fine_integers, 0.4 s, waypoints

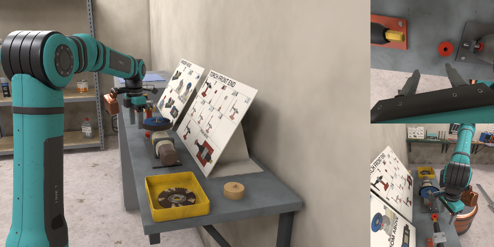R 290 623 51, 1 0 -100, 44 -90 0, 64. Camera 316 -582 445, 14 94 -31, 99 -15 0
29049,62326,5125,30576,7117,82,6351

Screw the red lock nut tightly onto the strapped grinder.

30559,61687,5054,31361,217,29,6351
